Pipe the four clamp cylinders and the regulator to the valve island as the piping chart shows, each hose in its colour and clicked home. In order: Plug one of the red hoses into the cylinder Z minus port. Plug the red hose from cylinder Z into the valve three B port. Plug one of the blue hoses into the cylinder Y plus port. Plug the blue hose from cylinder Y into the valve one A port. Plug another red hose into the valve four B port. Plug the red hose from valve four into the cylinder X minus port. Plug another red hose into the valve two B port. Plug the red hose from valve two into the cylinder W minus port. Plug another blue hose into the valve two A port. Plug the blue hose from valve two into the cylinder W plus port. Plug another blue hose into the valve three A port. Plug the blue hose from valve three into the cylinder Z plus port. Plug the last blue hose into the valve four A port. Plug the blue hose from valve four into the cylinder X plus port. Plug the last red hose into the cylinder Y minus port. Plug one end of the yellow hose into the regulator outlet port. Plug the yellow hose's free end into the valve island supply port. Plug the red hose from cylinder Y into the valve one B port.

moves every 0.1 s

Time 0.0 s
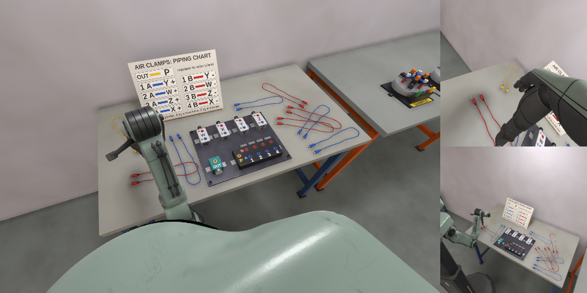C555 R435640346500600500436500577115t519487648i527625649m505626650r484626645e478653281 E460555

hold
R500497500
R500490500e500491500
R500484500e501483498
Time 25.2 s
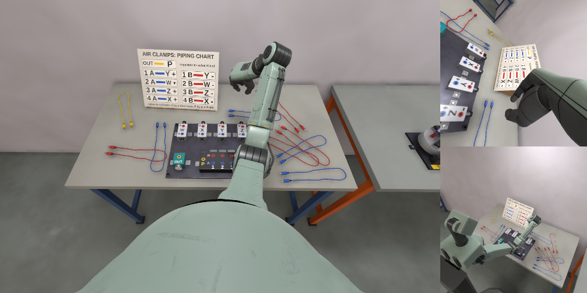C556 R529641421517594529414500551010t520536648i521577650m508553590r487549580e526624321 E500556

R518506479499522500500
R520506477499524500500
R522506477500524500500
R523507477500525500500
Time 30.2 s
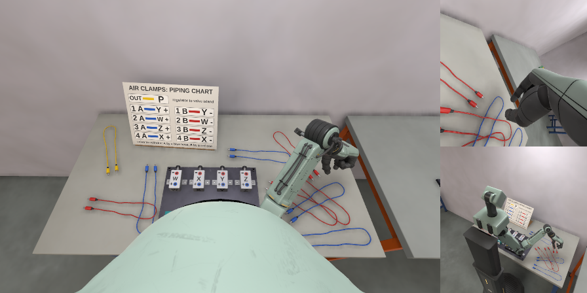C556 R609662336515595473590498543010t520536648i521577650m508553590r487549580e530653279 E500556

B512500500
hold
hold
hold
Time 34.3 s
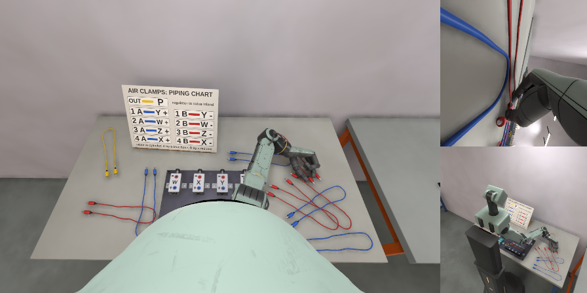C556 R603698346539550423590498544010t520536648i521577650m508553590r487549580e524645298 E500556

R502502496
hold
R500501499
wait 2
R500501500
R500502500
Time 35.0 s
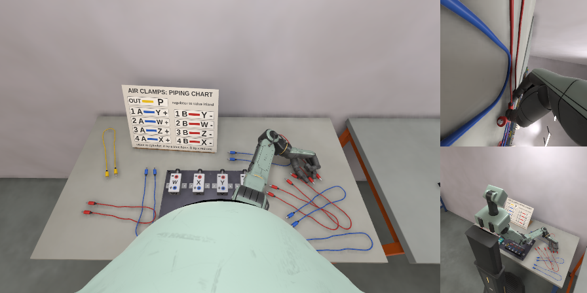C556 R604699345539550423590497544010t519536648i521577650m508553590r487549580e524645296 E500556

R500503500
Rt502500501
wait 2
Rt503499500
hold
Rt501505500i500498500
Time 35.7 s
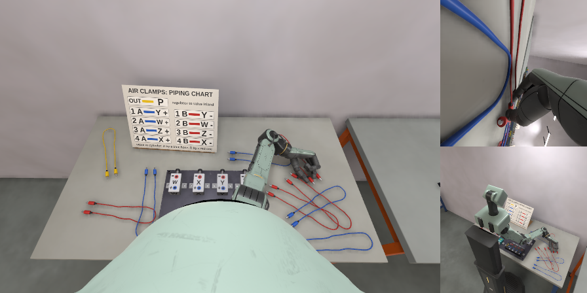C556 R604699345539550423590497544010t518536649i521577650m508553590r487549580e524645297 E500556

Ri500496500
Rt501506500
Rt501506500i501495500
Rt501506500i501494500
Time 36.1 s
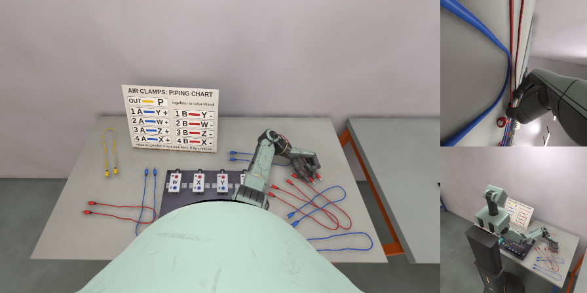C556 R604699345539550423590497544004t519541649i521575651m508553590r487549580e524645297 E500556

Rt501506500i501493500
Rt501506499i501492499
Rt501505498i501492498
Rt502512496i503485495m500499497r500500497
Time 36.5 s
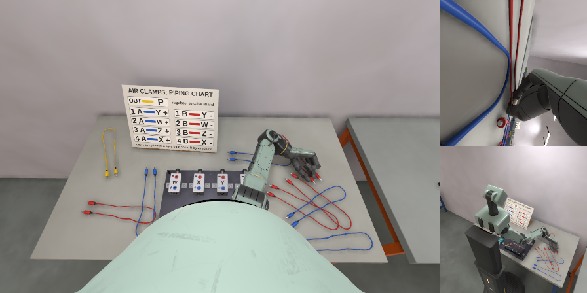C556 R604699345539550423590497544000t519545649i521574652m508553590r487549580e524645297 E500556

Rt502519493i504478492m500499496r500500496
Rt502520493i504476491
Rt502520492i504476491m500500496r500500497
R499502498m500500496r500500497
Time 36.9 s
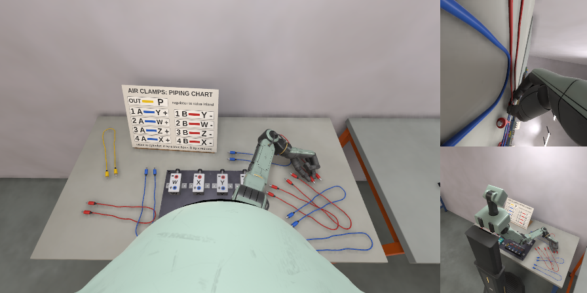C556 R604699345539550423590497544000t519546648i521573651m508552586r487549575e524645297 E500556

R499497498m500500496r500500497
R499490499m500500496r500500497
R500482500t503518494i504479493m500500496r500501497
R500480500t502512496i503485495r500501497
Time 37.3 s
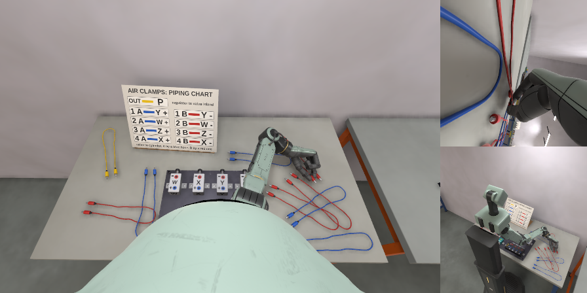C556 R603695345539550423590497544000t519546648i521572651m508552580r487549572e523646295 E500556

R500484500t501509497i502488496m500500497r500501497
R500490500m500501497r500501497
Rt501511497
Rm500501498r499502499
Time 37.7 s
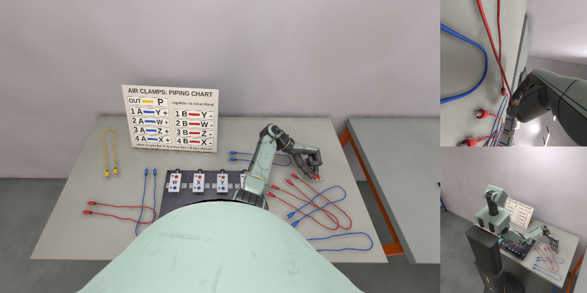C556 R604690345539550423590498544000t519544649i521571651m508553577r487550568e523647294 E500556

hold
hold
hold
R500497501t502515495i502486495
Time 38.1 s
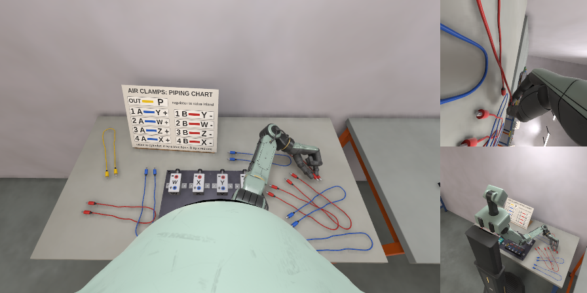C556 R604690345539550423590498544000t519544649i521571651m508554576r486552568e523647294 E500556

R500493501t502516495i502485495
R500489500
R500486499
R500485499
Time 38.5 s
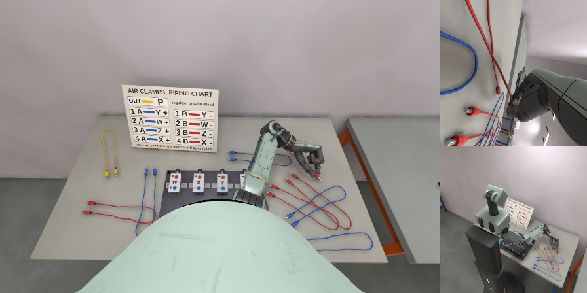C556 R604684345539550423590498544000t519544649i521571650m508554576r486552568e523647294 E500556

R500485500
R500488500
R500492500
hold
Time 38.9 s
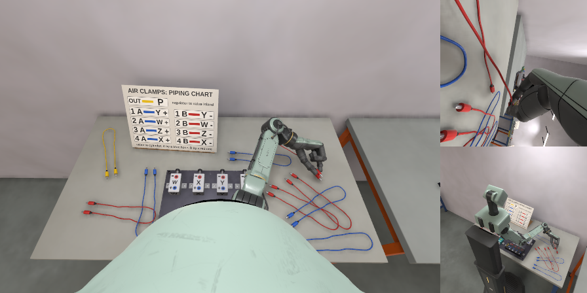C556 R604680345539550423590498544000t519544649i521571650m508554576r486552568e523647294 E500556

R500499500
hold
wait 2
B497500500
B489500500
